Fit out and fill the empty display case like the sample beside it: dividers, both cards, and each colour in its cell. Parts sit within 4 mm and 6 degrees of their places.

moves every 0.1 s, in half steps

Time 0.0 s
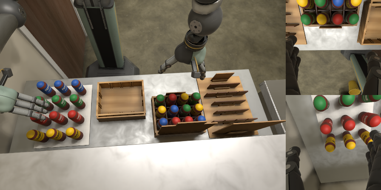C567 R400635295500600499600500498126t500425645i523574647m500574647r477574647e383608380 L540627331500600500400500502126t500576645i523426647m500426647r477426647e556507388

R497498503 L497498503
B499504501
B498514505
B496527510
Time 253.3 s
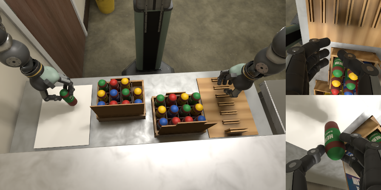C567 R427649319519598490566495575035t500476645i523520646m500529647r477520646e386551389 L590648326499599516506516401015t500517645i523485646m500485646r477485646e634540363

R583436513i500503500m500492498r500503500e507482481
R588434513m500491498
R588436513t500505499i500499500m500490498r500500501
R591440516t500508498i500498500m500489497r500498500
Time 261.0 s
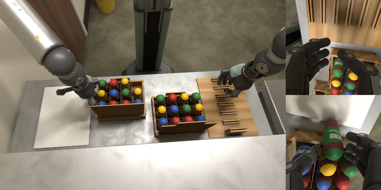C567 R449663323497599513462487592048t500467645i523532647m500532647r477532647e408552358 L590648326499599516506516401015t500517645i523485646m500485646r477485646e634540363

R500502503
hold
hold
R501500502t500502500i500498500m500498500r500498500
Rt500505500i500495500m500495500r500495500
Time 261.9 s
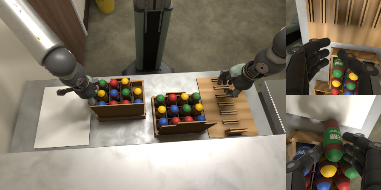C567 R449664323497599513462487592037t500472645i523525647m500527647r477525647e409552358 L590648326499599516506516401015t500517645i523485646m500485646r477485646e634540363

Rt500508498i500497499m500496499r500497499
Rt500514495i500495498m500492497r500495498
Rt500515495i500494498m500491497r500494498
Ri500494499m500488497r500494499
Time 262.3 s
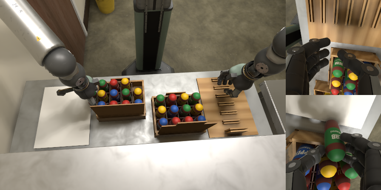C567 R449664323497599513462487592035t500477644i523520645m500529647r477521645e409552358 L590648326499599516506516401015t500517645i523485646m500485646r477485646e634540363

Rt500510497m500486497
Rm500484497
Rt500509498m500486497
Rt500507498i500501500m500489498r500499500
Rt500506499m500490498
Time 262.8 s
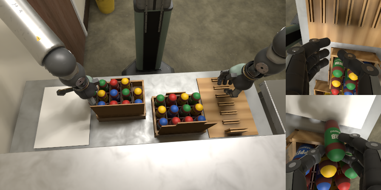C567 R449664323497599513462487592034t500477644i523518645m500529647r477519645e409552358 L590648326499599516506516401015t500517645i523485646m500485646r477485646e634540363

Rt500505499i500502501m500491498r500501500
Rt500504499i500502501
Ri500502501m500492498
Rt500504499
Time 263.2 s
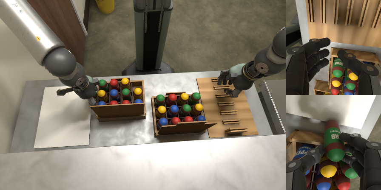C567 R449664323497599513462487592035t500476644i523520646m500529647r477520645e409552358 L590648326499599516506516401015t500517645i523485646m500485646r477485646e634540363

Rt500503499m500491498r500501500
R497496503i500501500m500490498
R494490502500498494500
R484484503501494489500t500505499
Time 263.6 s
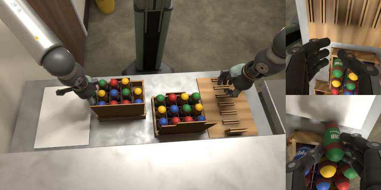C567 R449663323499599513462487591035t500475645i523521646m500528647r477521645e408552359 L590648326499599516506516401015t500517645i523485646m500485646r477485646e634540363

R469480501501492483500t500507499i500499500r500499500
R453480498503490476500t500508498m500491498
R438484496503488473500r500498500
R432490495503488476500t500507498r500499500
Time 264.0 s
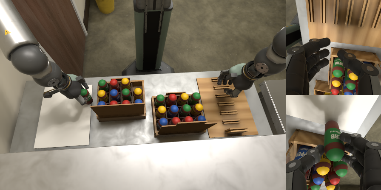C567 R439660322513598516453492588035t500475645i523520646m500528647r477520645e400550367 L590648326499599516506516401015t500517645i523485646m500485646r477485646e634540363

R438496496504490483500t500506499m500492499
R452500497502494490500t500505499r500501500
R473502500t500504499i500501500m500492498
R489502502t500503499m500493498
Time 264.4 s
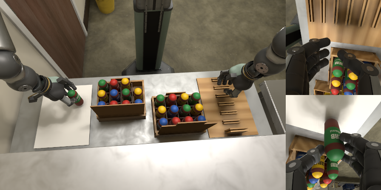C567 R428660321521596518448495585035t500475645i523520646m500528648r477520645e398550369 L590648326499599516506516401015t500517645i523485646m500485646r477485646e634540363

Rt500502499i500502500r500502500
hold
Rt500504499m500492498r500501500
Rt500507498i500499500m500491498r500499500
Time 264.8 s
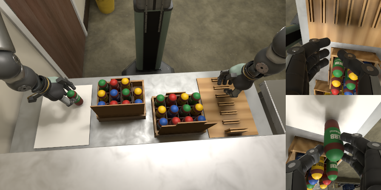C567 R428660321521596518448495585036t500474645i523522646m500527647r477522646e398551369 L590648326499599516506516401015t500517645i523485646m500485646r477485646e634540363

R501500502t500510498i500497500m500490498r500497500
R501504502
R503506503
R503504503t500506498i500500499m500491498
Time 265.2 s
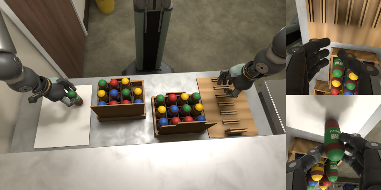C567 R428662321521596518448495585035t500475645i523519646m500528647r477519646e398551369 L590648326499599516506516401015t500517645i523485646m500485646r477485646e634540363

R501502502t500504499i500502500m500492498r500501500
Rt500502499m500493498r500502500
Ri500503501
R501498504t500502500m500494499r500502501
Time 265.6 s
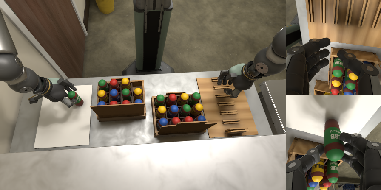C567 R428662321521596518448495585036t500474645i523521646m500527647r477521646e398551369 L590648326499599516506516401015t500517645i523485646m500485646r477485646e634540363

Rt500504499i500501500m500493498
Rt500506498i500499499m500492498r500499500
Rt500505499i500499500m500494499r500499500
R503498503t500501500m500498500
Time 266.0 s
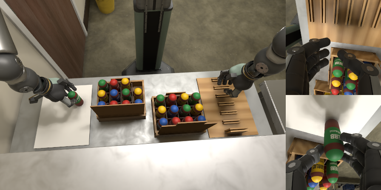C567 R428662321521596518448495585035t500474645i523521646m500527647r477521646e398552369 L590648326499599516506516401015t500517645i523485646m500485646r477485646e634540363

Rt500499500i500501501m500501500r500501500
Rt500499500i500502500r500502500
R501498502t500498500i500502500m500501500
Ri500502500m500501500r500502500
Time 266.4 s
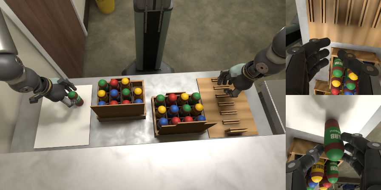C567 R428662321521596518448495585039t500472645i523523646m500529647r477522646e398552369 L590648326499599516506516401015t500517645i523485646m500485646r477485646e634540363

R501496502t500496500i500504500m500503500r500504500
R501484504t500494500i500508500m500506500r500508500e502488496
R503470503500504500500i500508500m500505499r500508500
R501468502498520501500m500502499
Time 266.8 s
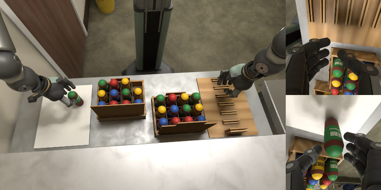C567 R428659321521596518449495586048t500468645i523529646m500533647r477529646e398549369 L590648326499599516506516401015t500517645i523485646m500485646r477485646e634541363

R498474501498536501500m500499499
R497478503500544503500
R497480500500550503500
R497482497500552503500
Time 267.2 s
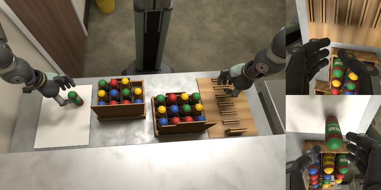C567 R428655320524597510479495598049t500466645i523532646m500533646r477532646e393549376 L590648326499599516506516401015t500517645i523485646m500485646r477485646e634541363

R496482495500552503500
R498480494500552503500
R496482495500550503500
R501488502500550503500
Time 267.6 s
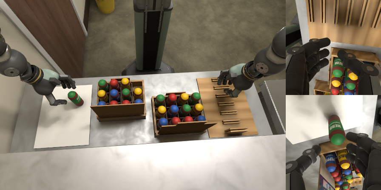C567 R426651318524597501517495598049t500466645i523532646m500533646r477532646e389549382 L590648326499599516506516401015t500517645i523485646m500485646r477485646e634541363

R505494506500550503500
R508496512500550503500
R510496515500550503500
R509498516501544502500
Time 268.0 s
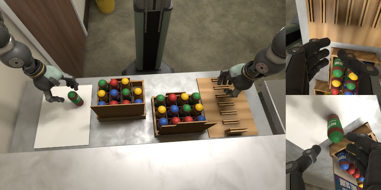C567 R428651320521597493553495585049t500466645i523532646m500533646r477532646e386549388 L590648326499599516506516401015t500517645i523485646m500485646r477485646e634541363

R506496513501534502500
R505498509501520502500
hold
hold
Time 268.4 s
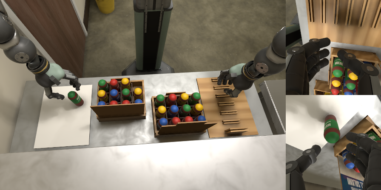C567 R428651322519598490566495575049t500466645i523532646m500533646r477532646e385549390 L590648326499599516506516401015t500517645i523485646m500485646r477485646e634541363

hold
R500514503e505500488
R500532503e507504486
R500540503e508512485
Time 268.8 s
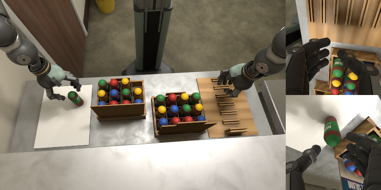C567 R428654322519598490566495575049t500466645i523532646m500533646r477532646e386550389 L590648326499599516506516401015t500517645i523485646m500485646r477485646e634541363

R500538503e508512485
R500534503
R503526503
R503512503
